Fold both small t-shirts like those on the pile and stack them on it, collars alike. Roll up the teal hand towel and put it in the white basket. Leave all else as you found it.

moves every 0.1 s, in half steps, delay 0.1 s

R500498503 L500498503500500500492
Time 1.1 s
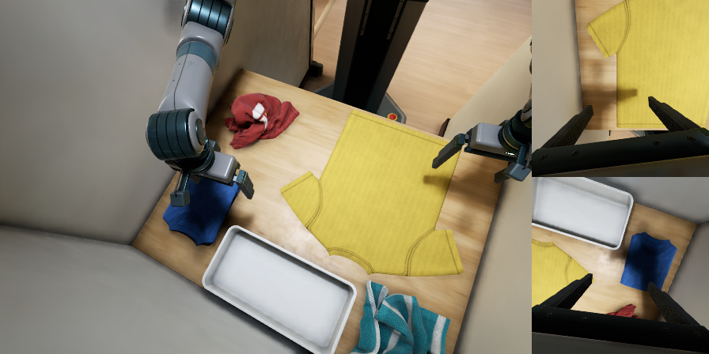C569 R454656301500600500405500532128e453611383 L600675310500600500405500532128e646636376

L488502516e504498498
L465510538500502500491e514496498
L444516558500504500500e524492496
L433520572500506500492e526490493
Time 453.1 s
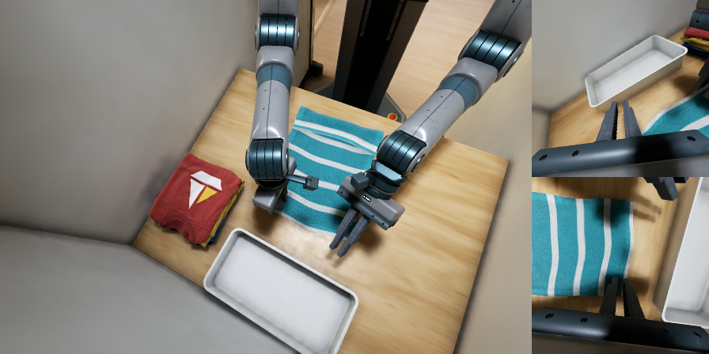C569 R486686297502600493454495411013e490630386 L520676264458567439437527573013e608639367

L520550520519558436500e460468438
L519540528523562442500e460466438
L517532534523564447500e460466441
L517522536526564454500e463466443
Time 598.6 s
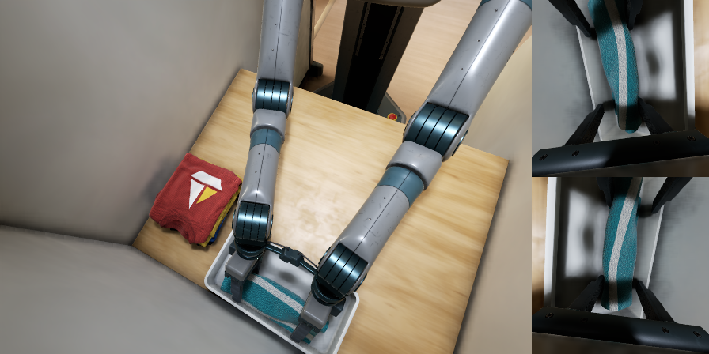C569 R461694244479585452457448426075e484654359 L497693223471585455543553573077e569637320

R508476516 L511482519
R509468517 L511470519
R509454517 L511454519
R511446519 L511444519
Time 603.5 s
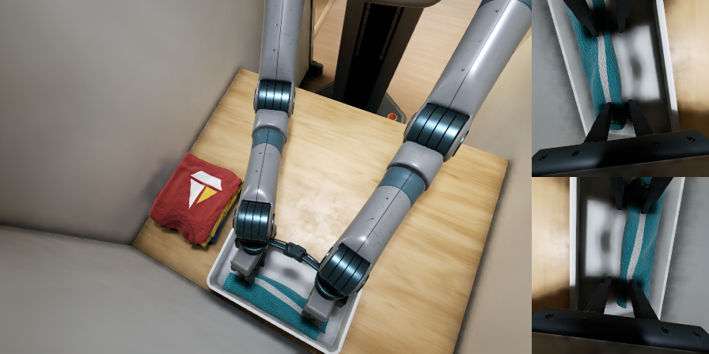C569 R467697252486593465454463419041e486654359 L502697232478593469546538580038e570638320

R500500503500500500497
L503500502500500500497
R500498503500500500497
L502500504500500500497
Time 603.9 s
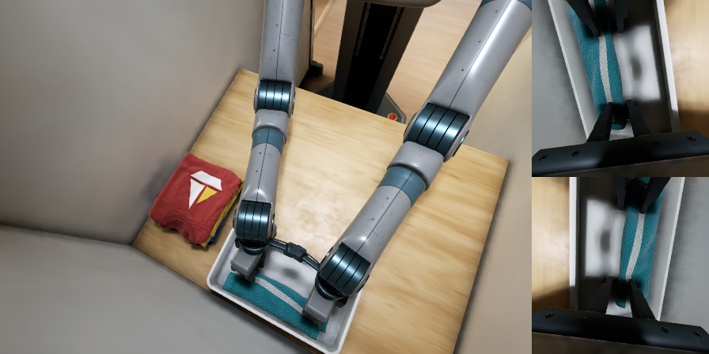C569 R467697252486593465454463420035e486654359 L502697232478592469546538580032e570638320

R502498501500500500497
L502500504501500498497
R502500501500500500497
L503500502501500498497
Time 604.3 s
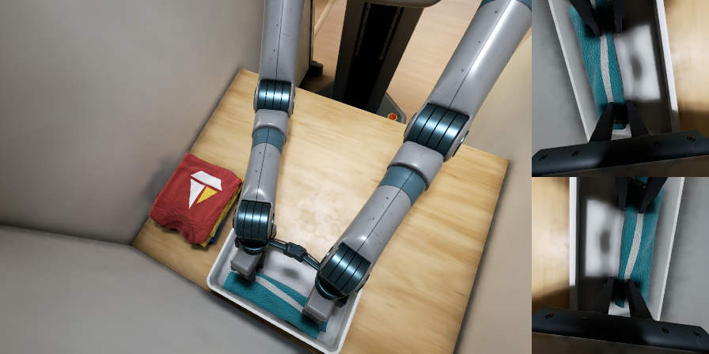C569 R467697252486593465454462420029e486654359 L502697232478592468546538580027e570638321

R500500503500500500497
L505502504500500500497
R500498503500500500497
L505502504500498500497
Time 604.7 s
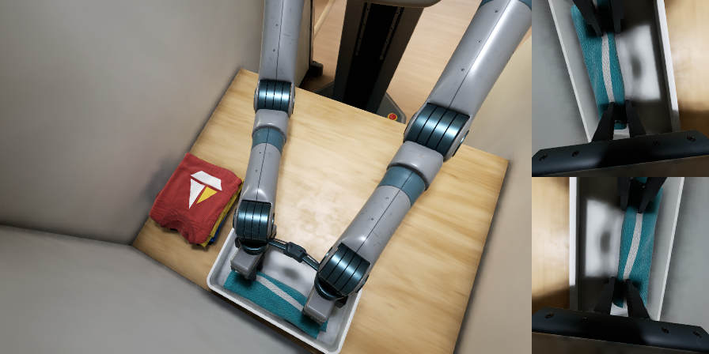C569 R467697252486592465454462420024e486654359 L502696232478592469547538580022e570637320

R502500501502500501497
L505502504501500498497
R502500501502500501497
L505502504501500498497
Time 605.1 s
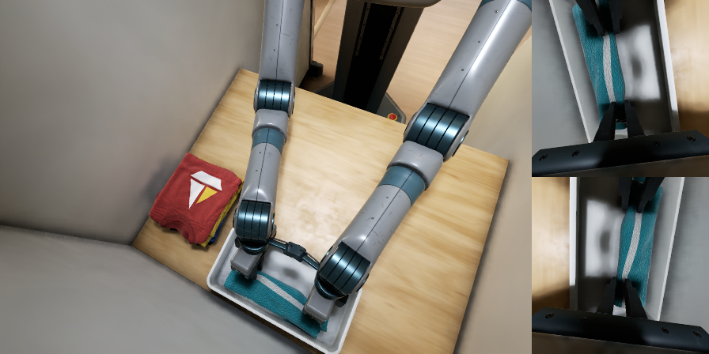C569 R467697252486592465454462420018e486654359 L502696232478592468546539580019e570638321

R500498503501500498497
L503504502502500501497
R502498501500500500497
R502500501500500500500 L503504502500500500497
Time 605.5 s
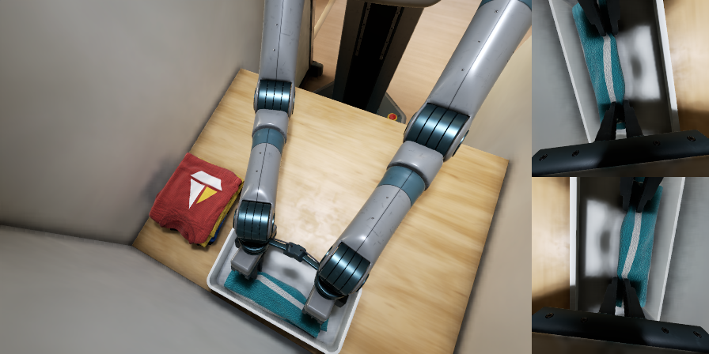C569 R467697252486593465454463419013e486654358 L502696232478592468546538580015e570638320

R502500501500500500497
L505504504501498498500
R502500501500500500497
R498498499 L504502501
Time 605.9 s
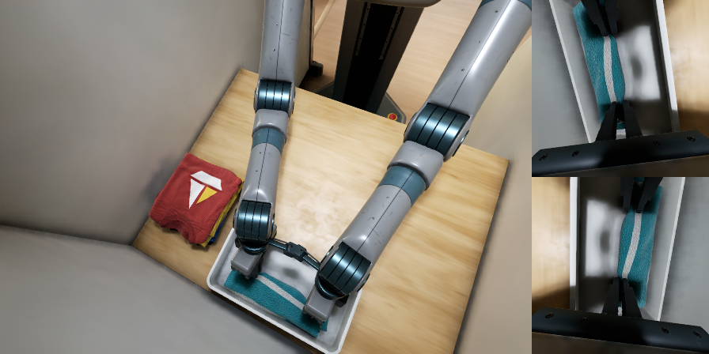C569 R467697252486593465454463419007e486654359 L502696232478592468546539580014e570638321

R497496495 L502502497
R495494491502498501500 L499500492
R491494485 L495500486502496501500
R491494483500496503507 L494498485502496501497
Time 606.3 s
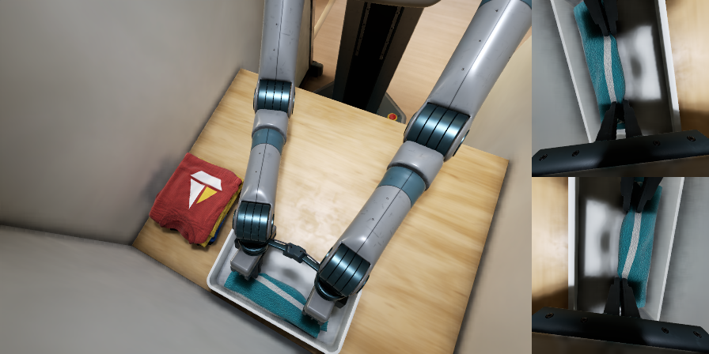C569 R466697252486593465454463419004e486653358 L502696232478592469546538580014e569637320

R491494485499496502517 L495498486502496501507
R494494488 L497498490
R496492492500498500510 L499496494500498500510
R498492496 L498494496
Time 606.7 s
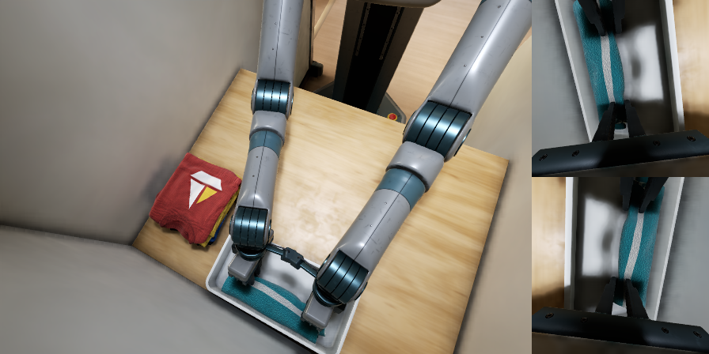C569 R465696249486593465456463418021e485651356 L501696229478593469544538581021e567632318

R498492496500500500505 L500494497500500500505
R500494497 L500492497
R500494497 L500492497
R500494497 L500492500
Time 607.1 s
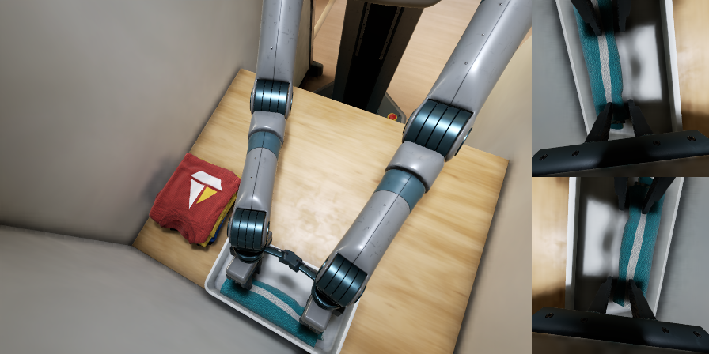C569 R464696248486593465456463418036e484649355 L500696228478593469544538582036e566629317

R500492500 L500492503
R500488503 L503488505
R503480505499500502500 L504480508
R505470509e508500499 L507470511497500500500
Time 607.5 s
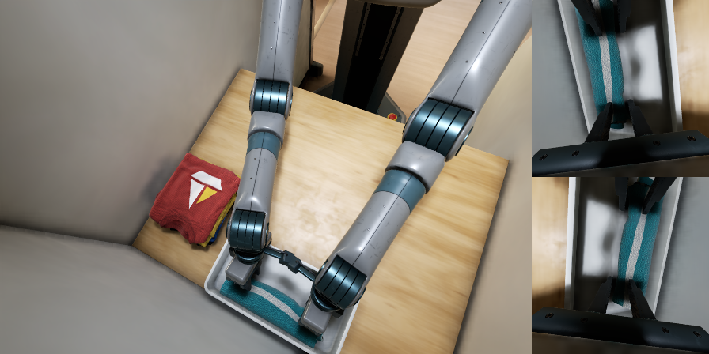C569 R464695248486593465456463418036e484649355 L500695227478593469544538582036e566627317

R509458515498500503503 L509458517496500502503
R511448519496500502500 L511446521496500502503
R513442523495500503503 L514440524495500503503
R515438527492500504500 L516436528492500504500
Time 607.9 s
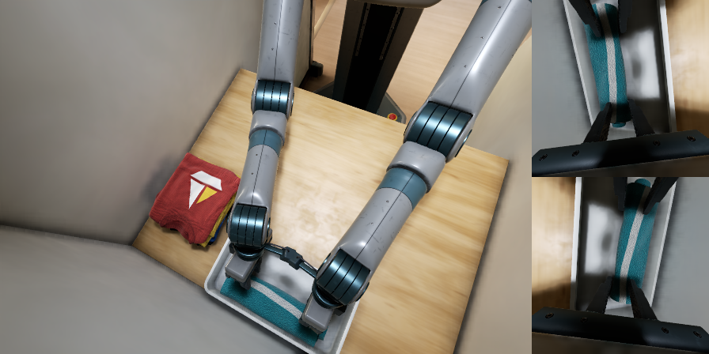C569 R465690249485592464456461419039e485650355 L501690229477592468544539581039e568633318

R517434534491500505508 L518436535491500505507
R522432543484500508500 L522432543484500508500
R526428554480500510507 L528430552480500510508e538580540
R528428558476500512500 L533430559476500512500
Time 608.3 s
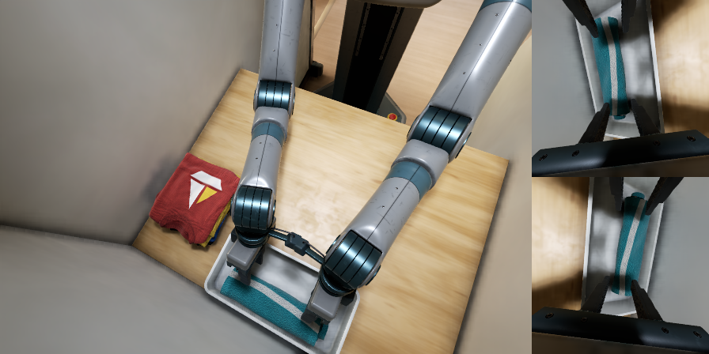C569 R467680253483590459457456421050e486654359 L503680233475590463543544579049e573642321

R530430559475500513503 L532430563475500513503
R528440552477500513500 L529440553477500513500
R522454543481500511500 L524454544481500511500
R515468530 L515468530
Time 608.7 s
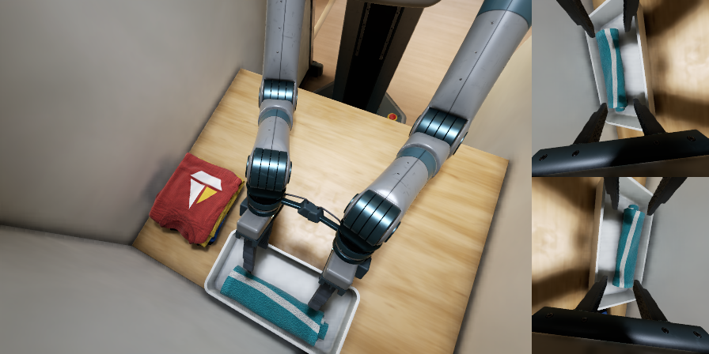C569 R472670262478582448461444427060e488663367 L507670242470582452540557572060e580655328

hold
L504492508496500502500
R502496504499500502500
hold
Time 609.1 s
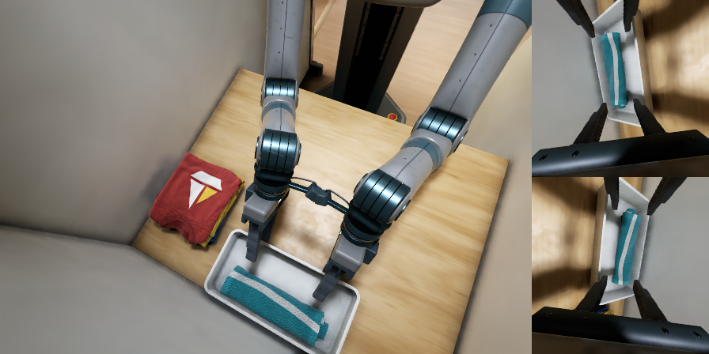C569 R473666265475579444462439430060e488666370 L509666245467579448538561569060e582658331

L502496501500500500500
hold
R502494501 L502494501
R502486501e505488497 L500486503e496486499
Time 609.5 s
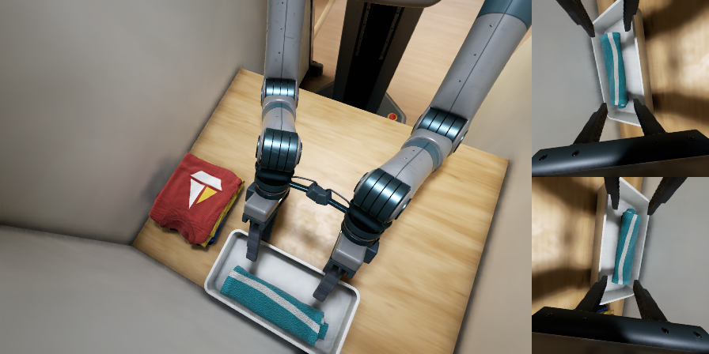C569 R473666266475579444463439430060e488666370 L509666245467578447538562569060e583659331

R502472501e505474497 L500474503e496474499
R500458503e504458498 L500456503e497458500
R500444503e501446498 L502444501e497446498
R500432503e499438494 L502430501e497436495
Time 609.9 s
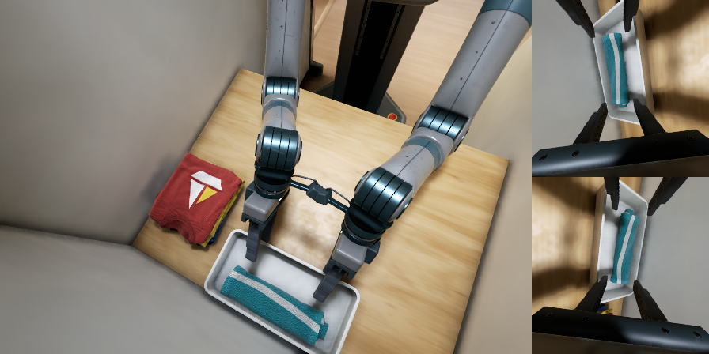C569 R474663265475579444463439430060e489663370 L509663245467579448538562569060e582656331

R500428503e499434492 L502428501e497434495
R502430501e498436493 L500430503e497434495
R500436503e498438496 L500436503e498438496
R502440501e500440497 L500440503e500440497
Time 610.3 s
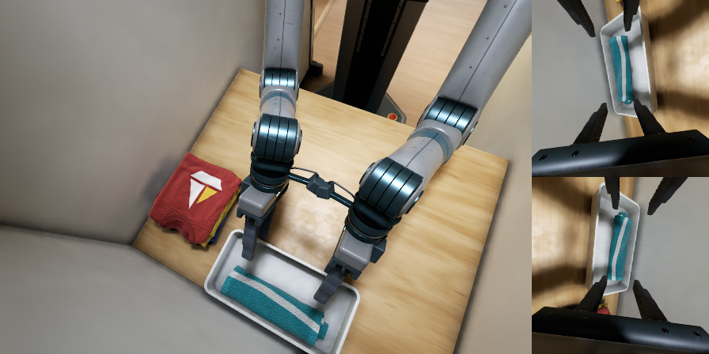C569 R473653266475579444463439431060e489654369 L509653245467579448538562569060e582647331

R500440503e500440497 L500440503e500440497
R500442503e500440500 L502442501e498440499
R500440503e500440500 L502440501e498438499
R500440503e500438500 L502440501e498438499
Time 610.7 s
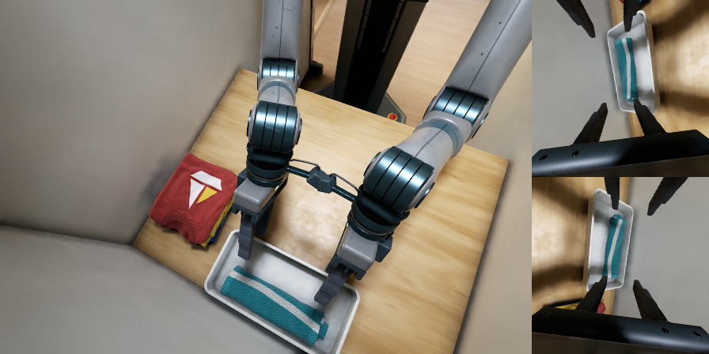C569 R473645266475579444463439430060e489645369 L509645245467579448538562569060e582638331

R502438501e498438499 L500440503e498438499
R502440501e500438497 L500440503e500438497
R502438501e500438497 L500438503e500438497
R500438503e500438497 L502436501e500438497
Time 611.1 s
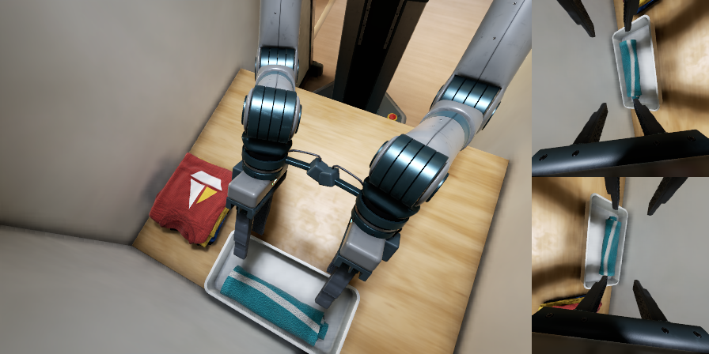C569 R473636266475579444463439430060e489636369 L509636245467579448538562569060e582629331

R500438503e500438497 L502438501e500438497
R500438503e500438497 L502438501e498438499
R502440501e498438499 L500440503e498438499
R502446501e500442503 L502446504e500440500
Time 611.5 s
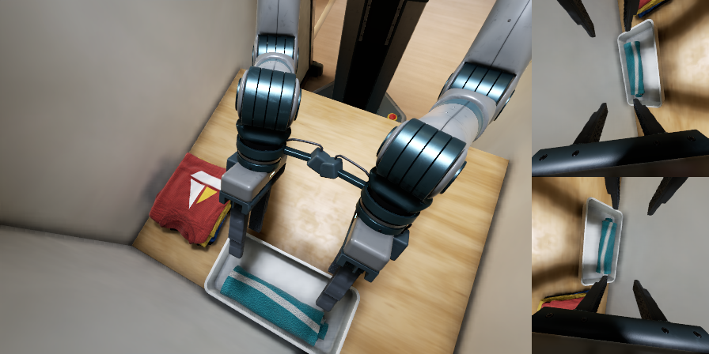C569 R473626266475579444463439430060e489627369 L509626245467579448538562569060e582620331

R502458501e500450503 L502458504e500450503
R500472503e500466503 L503472502e502466501
L502486501
hold
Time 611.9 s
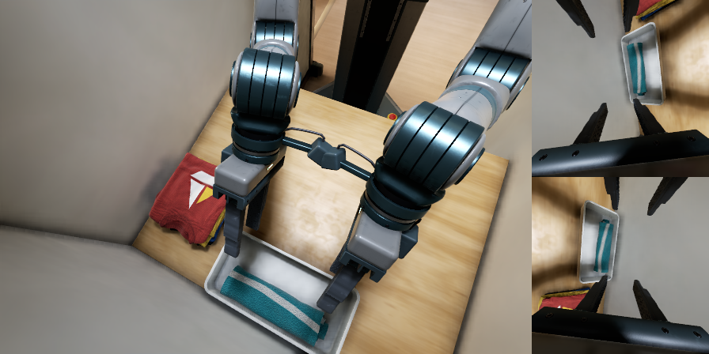C569 R473620265475579444463439430060e489619370 L509620246467579448538562569060e582612331

R502496501
hold
hold
R504500511498500499503 L507500511500500500503
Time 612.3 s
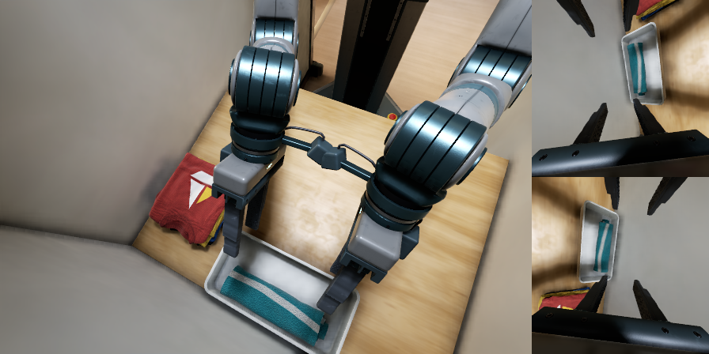C569 R473619265475579444463439430060e489619370 L509619245467579448538562569060e582611331

R508506522497500500511 L515506520499500502510
R512516540 L528516535
R520526556498500503509 L540524549496498502510
R525532573498500503500 L552532563495498503500
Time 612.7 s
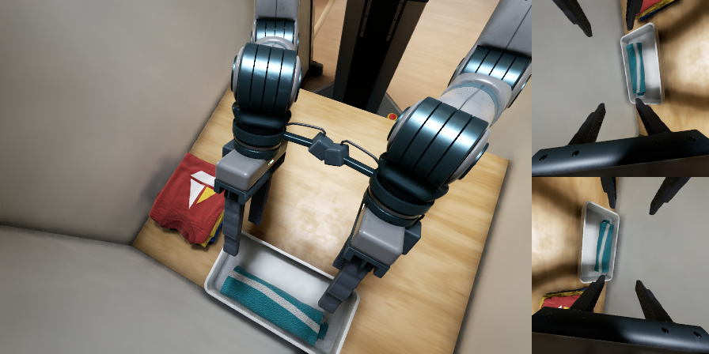C569 R474620268475578443463438431071e489621372 L511620247467578447537562569070e584614333

R530540585495500503510 L559540574495498503509
R533542591495498503500 L562544579
R531544593495498503507 L564544581495500503508e562566574
R529542586 L559542577
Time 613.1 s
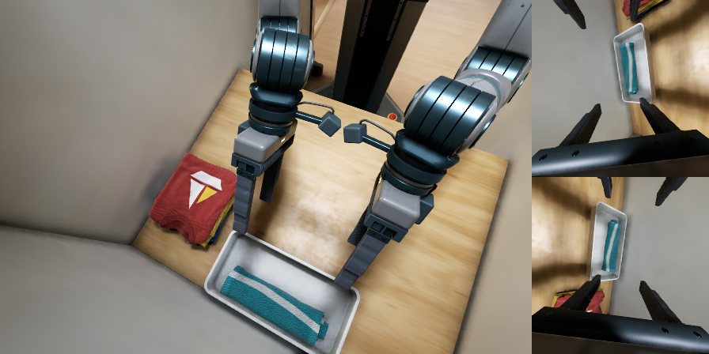C569 R478625279474577441464436432090e491629383 L519625257466576445536565568089e592624341

R527538579498500503503 L556540572496500502503
R522530563498500503500 L544530557498498503500
R516522548 L534522542
R511512529 L520512526
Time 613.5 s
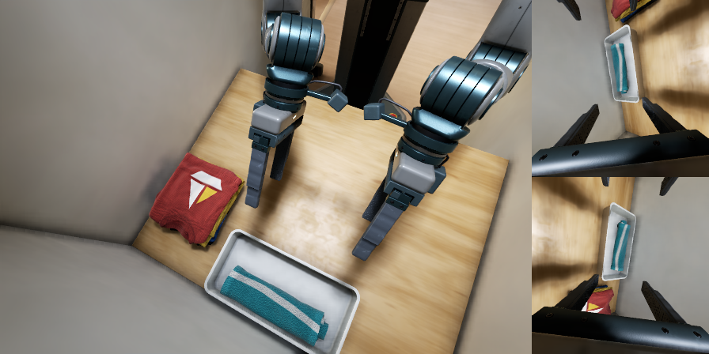C569 R482632291473575440465434433100e493636397 L527632268465575443535567566100e601632352

L510506513
R502502507
hold
hold
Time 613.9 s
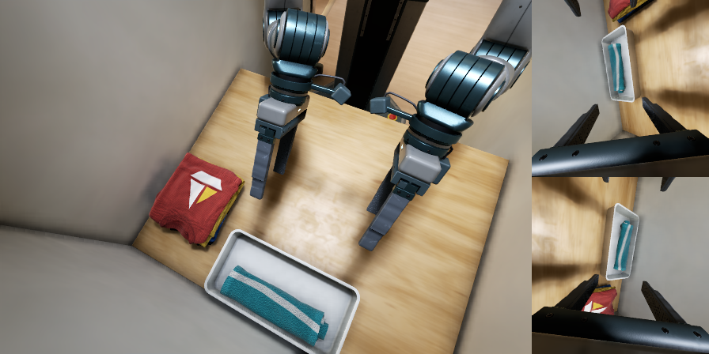C569 R483633295472574439466433434100e493637400 L530633271465574443534567566100e604634356

hold
hold
hold
R499498502
